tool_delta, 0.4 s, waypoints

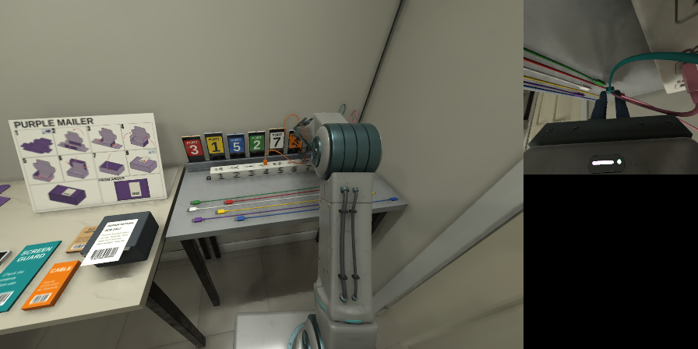R 309 421 551, 67 70 -25, 38 -4 92, 14. Head -2 38. Camera 463, 0 61 79, 100 0 0

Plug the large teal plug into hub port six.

R487489463502525521486
